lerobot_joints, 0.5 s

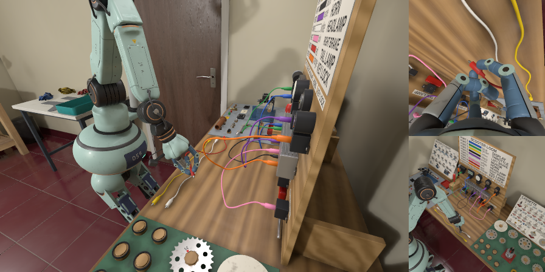R joints 22 21 134 -80 -20 -53, 401 -95 879, 42 14 -90, -41 91 -5, 18, tips 0 28 101, 13 0 145, -9 -2 141. Torso joints 268. Base. Camera 658 -554 1305, -35 80 -48, 92 38 -4
{"j1.pos": 21.9, "j2.pos": 20.7, "j3.pos": 134.4, "j4.pos": -79.8, "j5.pos": -19.6, "j6.pos": -53.5, "grip.pos": 13, "thumb_x.pos": 0.0, "thumb_y.pos": 28.4, "thumb_z.pos": 100.8, "index_x.pos": 12.9, "index_y.pos": 0.4, "index_z.pos": 144.6, "middle_x.pos": -9.1, "middle_y.pos": -2.3, "middle_z.pos": 141.0, "t1.pos": 268.2, "forward.pos": 0.0, "left.pos": 0.0, "turn_left.pos": 0.0}

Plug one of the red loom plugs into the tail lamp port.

{"j1.pos": 32.0, "j2.pos": 39.7, "j3.pos": 119.0, "j4.pos": -82.1, "j5.pos": -62.0, "j6.pos": -70.1, "grip.pos": 10, "thumb_x.pos": 0.0, "thumb_y.pos": 28.4, "thumb_z.pos": 100.7, "index_x.pos": -7.4, "index_y.pos": -3.4, "index_z.pos": 133.7, "middle_x.pos": 8.6, "middle_y.pos": -3.0, "middle_z.pos": 130.4, "t1.pos": 268.1, "forward.pos": -0.1, "left.pos": 0.0, "turn_left.pos": 0.0}
